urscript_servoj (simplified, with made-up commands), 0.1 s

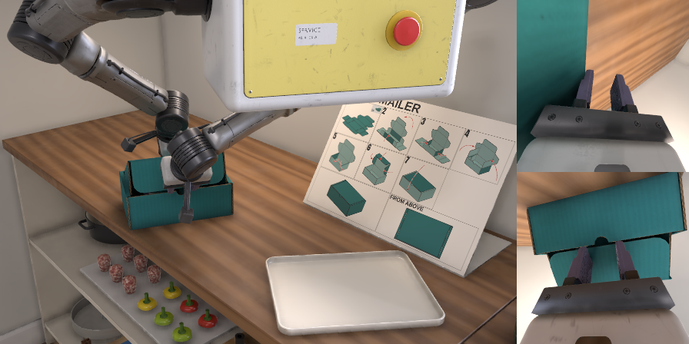R joints 57 -9 -117 85 11 -86 115, 403 155 903, 74 5 -67, -6 100 1, 40. L joints 73 27 -120 87 28 -51 13, 583 164 895, 58 4 -82, 81 6 58, 30. Torso joints 501. Base. Camera -707 275 1402, 89 -23 -39, -25 -97 0
right: servoj([0.9957, -0.1576, -2.0359, 1.4762, 0.1853, -1.5004, 1.9987])
right: rq_move(147)
left: servoj([1.2747, 0.4743, -2.1025, 1.5097, 0.4893, -0.8846, 0.2184])
left: rq_move(174)
set_torso([0.501])
set_base([0.000, 0.000, 0.0000])

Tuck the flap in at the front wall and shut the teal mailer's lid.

right: servoj([0.9764, -0.1507, -2.0123, 1.4418, 0.2604, -1.4362, 1.9566])
left: servoj([1.2177, 0.4954, -2.0809, 1.5535, 0.2195, -0.9707, 0.3726])
set_base([0.000, 0.000, -0.0004])
